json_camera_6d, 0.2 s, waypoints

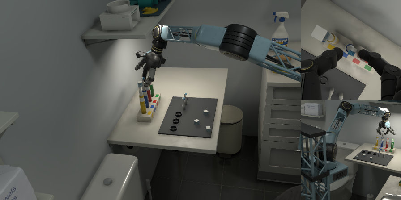R -26 -105 1627, -32 82 47, -22 -55 81, 31, tips 0 -28 176, 30 120 161, 0 26 178, -30 120 161. Base. Camera 1800, -12 -84 -52
{"arm": {"position": [-0.026, -0.105, 1.627], "rotation": [-0.920, -0.155, -0.361, -0.224, -0.547, 0.807], "gripper": 0.031, "thumb": [0.000, -0.028, 0.176], "index": [0.030, 0.120, 0.161], "middle": [0.000, 0.026, 0.178], "ring": [-0.030, 0.120, 0.161]}, "base": [0.000, 0.000, 0.000]}

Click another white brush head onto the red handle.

{"arm": {"position": [-0.012, -0.122, 1.620], "rotation": [-0.920, -0.154, -0.360, -0.225, -0.545, 0.808], "gripper": 0.032, "thumb": [0.000, -0.029, 0.176], "index": [0.030, 0.123, 0.158], "middle": [0.000, 0.026, 0.178], "ring": [-0.030, 0.125, 0.157]}, "base": [0.000, 0.000, 0.000]}
